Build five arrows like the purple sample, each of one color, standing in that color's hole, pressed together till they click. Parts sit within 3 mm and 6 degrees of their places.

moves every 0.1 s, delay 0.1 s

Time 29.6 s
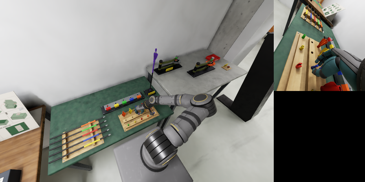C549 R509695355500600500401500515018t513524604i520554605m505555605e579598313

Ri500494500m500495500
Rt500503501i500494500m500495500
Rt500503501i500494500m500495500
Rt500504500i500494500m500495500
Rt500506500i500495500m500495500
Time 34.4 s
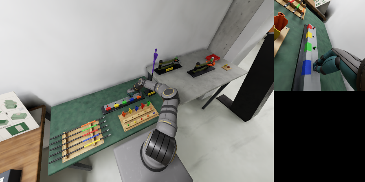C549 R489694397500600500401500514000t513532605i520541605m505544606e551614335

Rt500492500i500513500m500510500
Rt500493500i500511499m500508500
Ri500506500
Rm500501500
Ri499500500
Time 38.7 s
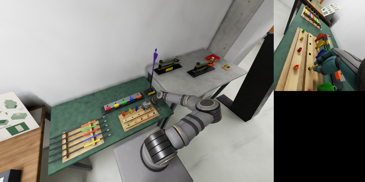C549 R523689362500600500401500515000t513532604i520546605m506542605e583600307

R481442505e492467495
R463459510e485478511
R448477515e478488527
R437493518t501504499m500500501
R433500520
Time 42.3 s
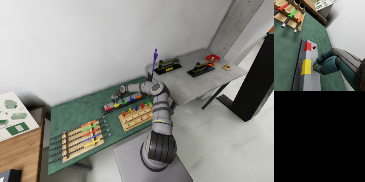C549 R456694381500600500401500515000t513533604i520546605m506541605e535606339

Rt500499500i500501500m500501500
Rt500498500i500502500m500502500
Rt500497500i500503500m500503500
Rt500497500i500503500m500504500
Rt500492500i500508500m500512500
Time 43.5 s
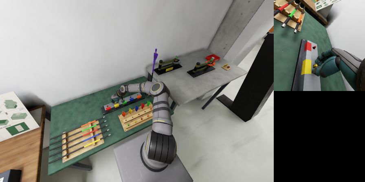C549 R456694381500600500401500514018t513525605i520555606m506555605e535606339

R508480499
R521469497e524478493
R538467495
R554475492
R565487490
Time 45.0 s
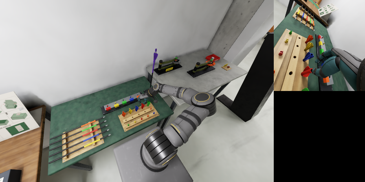C549 R519681372500600500401499515018t513524605i520555606m506555605e580597311

R543535494
R524546497
R509541499
R503526500
R500512500
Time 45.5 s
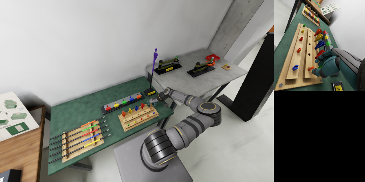C549 R536692369499600500401499515018t513524605i520555606m506555605e585605305

hold
hold
hold
R500500500t500504500i500495500m500497500
Rt500506500i500493500m500495500
Ri500493499
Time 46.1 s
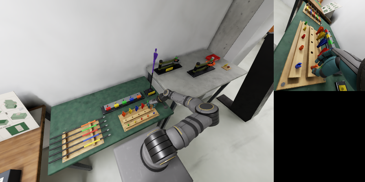C549 R536695369500600500401500514017t513524605i520554606m506554605e585607306

Rt500506500i499493499m500495500
Rt500505500i500494500m500495500
Rt500505500i500495500m500495500
R499499500t500506500i500496500m500495500
R499494500t500503499i499498499m499499499
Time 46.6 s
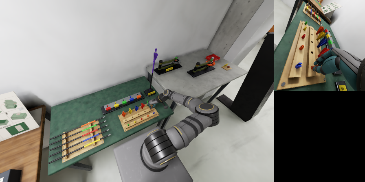C549 R536695369500600500401500514001t513532605i521544606m506547606e585607306

R499486501t500504498i499498499m499499499
R500467501
R499449502t500506499i500499500m500495499e502472488
R494439508i500499500
R486442516
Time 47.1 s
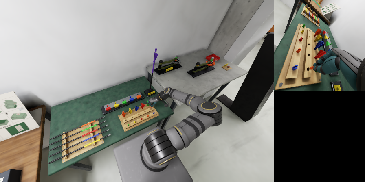C549 R536687369500600500401500515000t513533605i519540605m505547606e585601304

R475460531
R465480543
R458495552
R455502555
R455504556
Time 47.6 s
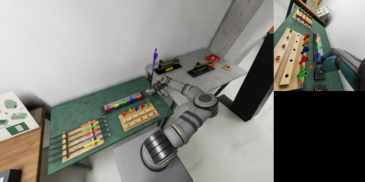C549 R526672381500600500401500514000t513534605i519540605m505547606e578596313

R456508555
R461519549
R467530541
R479532526
R489526513
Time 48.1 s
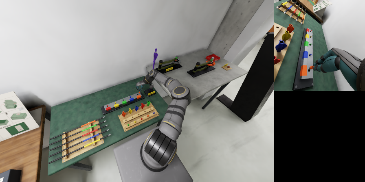C549 R509676402500600499401500514000t513534605i519540605m505547606e559606331

R497515504
R500507501
hold
hold
hold
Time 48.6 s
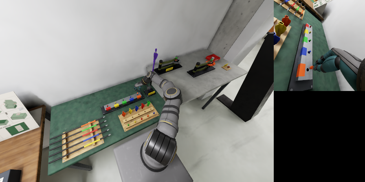C549 R506683406500600500401500514000t513534605i519539605m505546606e554612334

R501503501
R502507503
R501512503
R501515501
R500517499
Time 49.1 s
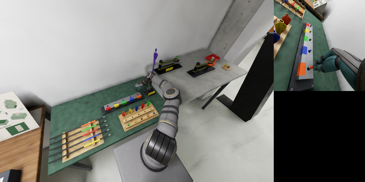C549 R507685406500600500401500514000t513535605i519540605m505546606e553613334

R500518497
R499516497
R499514497
R499509498t500504498m500497498
R500505499
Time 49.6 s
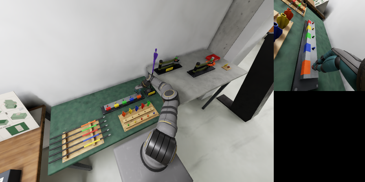C549 R507692406500600500401500515000t513535605i519540605m505546606e552617334

hold
hold
hold
hold
Rt501501499i501503500m500500499
Rt500494500i502512502m500505499
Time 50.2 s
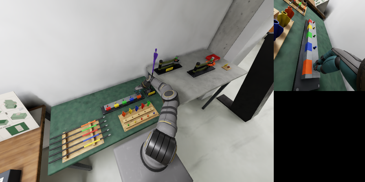C549 R507693405500600500401500514000t512535605i519540605m505546606e552617334

Rt500490500i501511501m500508500
Ri500515500m500508500
Rt500494500i500513499
Ri500506499m500502500
hold
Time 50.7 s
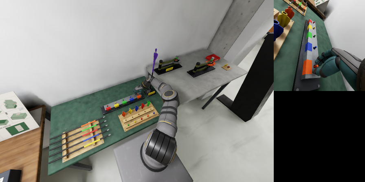C549 R507693405500600500401500514017t512525605i520555605m505555605e552617334

R500498500
R500492500e504498498
R500484500
R500472500
R500463501
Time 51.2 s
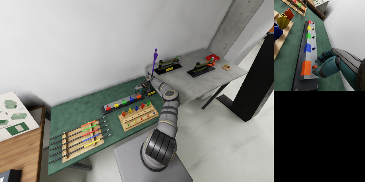C549 R507691405500600500401500514018t512524604i520555605m505555605e553617334

R500456500
R500456500
R500468500
R500482500
hold
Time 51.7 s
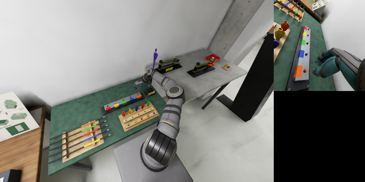C549 R507675406500600500401500515018t512524604i520555605m505555605e556607333

hold
hold
R499500500
R495500500500500501500
R483500500500500502500
R464499501501500505500
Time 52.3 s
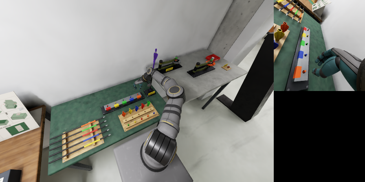C549 R506674405500600500401500515018t512524604i520555605m505555605e556607333

R442498500501501509500e479499509
R421496498500502512500e471499510
R402495493499503515500e460497513
R385494486498504516500e451500514
R373494477496506518500e445500511
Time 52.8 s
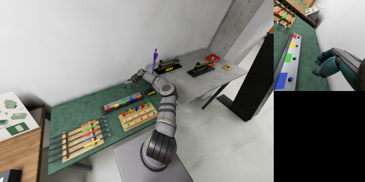C549 R482673405488599500402488516018t512524604i520555605m505555605e547607336

R364495466494508518500e438500507
R361497455491511517500e430499502
R362501443489513514500e424498495
R369506432487516511500e422497487
R379511421487518507500e422497479
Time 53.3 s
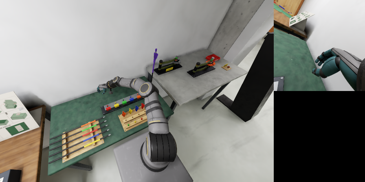C549 R428672390465593493410468529018t512524604i520555605m505555605e521606339

R392518412486520503500
R408524405487521498500
R426527407490523494500e431500456
R445523421495525490500e438500452
R465518440500527487500e450500452
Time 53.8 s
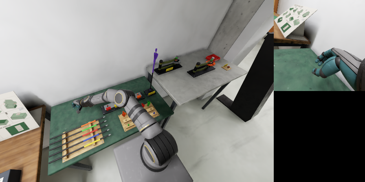C549 R382680352460591488425475561018t512524604i520555605m505555605e490605327

R482512456503527484500e458500453
R494508463503525482500e466500455
R502505464502521481500e473501459
R508504462500517481500e478501463
R511503461499513482500e482502468
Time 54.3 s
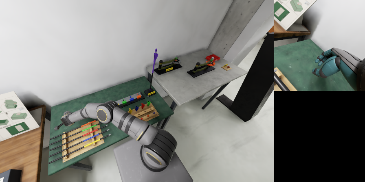C549 R376685334480598501446488583018t512524604i520555605m505555605e472605308

R511502463498510485500e487500472
R510501469498507488500e489501478
R508500477498505491500e492502484
R506500487
hold
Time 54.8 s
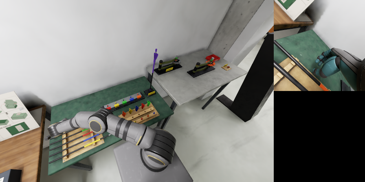C549 R381686321499600501455499589018t512524604i520555605m505555605e467606297

hold
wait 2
R500517500t500499500i500501500
R500534500
R501540500
R501531500t500499500
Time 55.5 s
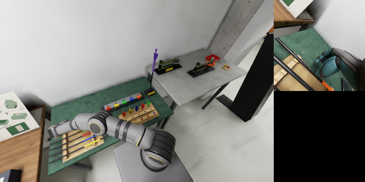C549 R381691320500600500456500590019t512524604i520556605m505555605e466610296

R501516500
hold
hold
hold
Rt501506500i498496500m498496500
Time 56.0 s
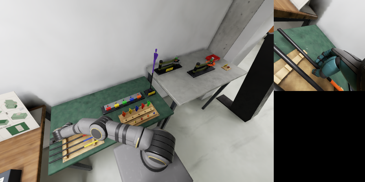C549 R381699320500600500456500590020t512523604i520556605m505555605e466617294

Rt501507500m498493498
Rt501508500i499495500
Rt501509499i499494499m500493497
Rt501510498i499494499m500494498
Rt501513496i499494498m500494497
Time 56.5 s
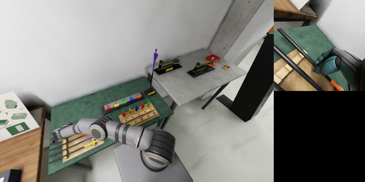C549 R381699320500600500456500590007t513530605i518550605m504549604e466617294

Rt501513496i499493498m500494498
Rt500514496
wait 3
R501478501500499499500
R502456502501497497500
R510440506503493494500
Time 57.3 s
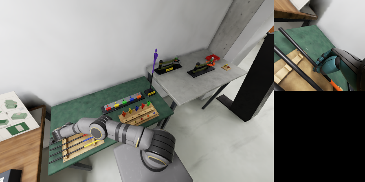C549 R381696320500600500455500589005t513531605i517549605m503549604e466616294

R521440511506489490500
R533446518508486488500
R540450524508485487500
R545454529509484487500
R547456532510484487500
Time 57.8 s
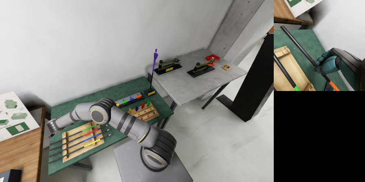C549 R391673326513599510441499581005t513531605i517549605m503548604e472592302

R548459534511484487500
R548462536511484487500
R548465538512484487500e535460500
R548468539513484488500
R548471540514483489500
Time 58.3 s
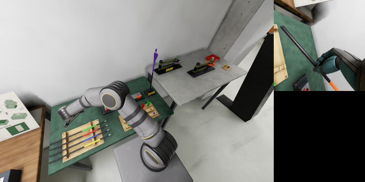C549 R411657341525592530424499565005t513531605i517549605m503548604e486572306

R549474541514483489500
R550478542515483490500
R550481542515483491500
R550485542516483492500
R550489541516483492500
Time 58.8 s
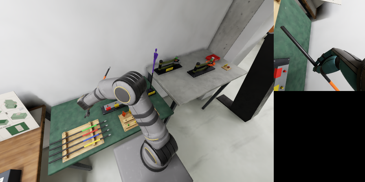C549 R430647359526579555410499544005t513531605i517549605m503548604e500560304

R551494540516484493500
R552497539517484493500
R553500537517483495500e532497513
R554501535517482495500
R555501533517482497500
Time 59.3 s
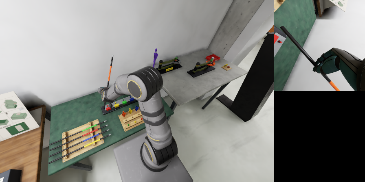C549 R451644376517561577402500522005t513531605i517549605m503548604e511555304

R555502531518482497500
R556502529518482499500
R557502527518482499500
R558502527518482500500
R558502526518481501500
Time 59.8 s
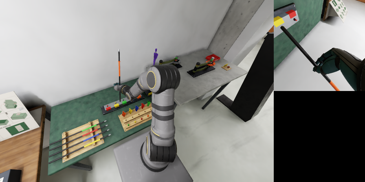C549 R473644389498540592400500498005t513531605i517549605m503548604e526557312

R558505527518481502500
R559509527517481502500e541533526
R559515527517482503500
R557520526517482504500
R546524521517482505500
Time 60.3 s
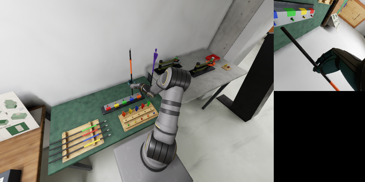C549 R496646401473516595404500472005t513531605i517549605m503548604e542568322

R532524514515483505500
R517518507511488504500
hold
hold
R500500500
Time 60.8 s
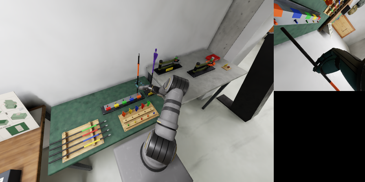C549 R506653405455498589411501455005t513531605i517549605m503548604e550586330

hold
hold
R500504500501500498500
R501508499501500497500
R501508499
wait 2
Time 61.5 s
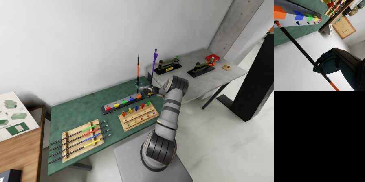C549 R507655405455498589411504455005t513531605i517549605m503548604e550587331

hold
R499500500
R499501500501500500500
R499502500
R499504500
R499505500
